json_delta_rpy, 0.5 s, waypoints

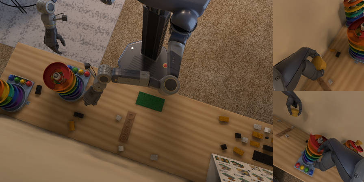R 430 -334 1091, 2 27 -96, 97 23 8, 23, tips 15 21 124, 15 73 125, 6 44 74, -10 40 66, -22 39 60. L 584 -30 1093, 0 0 -100, -96 27 0, 32, tips 15 -23 124, 24 -70 125, 6 -69 125, -10 -43 56, -22 -42 51. Base. Camera 656 282 2250, -19 -11 -98, -49 87 0

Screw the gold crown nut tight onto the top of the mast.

{"right": {"position": {"x": -0.1, "y": -0.9, "z": -0.2}, "grip": 0.23, "thumb": {"thumb_x": 0.1, "thumb_y": -0.4, "thumb_z": 0.1}, "index": {"index_x": -0.1, "index_y": -0.3, "index_z": 0.0}, "middle": {"middle_x": -0.1, "middle_y": 0.1, "middle_z": 0.3}, "ring": {"ring_x": 0.0, "ring_y": 0.1, "ring_z": -0.4}, "little": {"little_x": 0.2, "little_y": -0.1, "little_z": -0.1}}, "left": {"position": {"x": -0.1, "y": -0.8, "z": 0.1}, "grip": 0.17, "thumb": {"thumb_x": 0.4, "thumb_y": -18.0, "thumb_z": -4.0}, "index": {"index_x": -1.8, "index_y": 11.9, "index_z": -3.0}, "middle": {"middle_x": 0.0, "middle_y": 10.3, "middle_z": -4.0}, "ring": {"ring_x": -0.1, "ring_y": -0.2, "ring_z": -0.2}, "little": {"little_x": 0.5, "little_y": 0.3, "little_z": -0.1}}, "base": {"forward": -9.9, "left": -129.5, "turn_left": -0.1}}
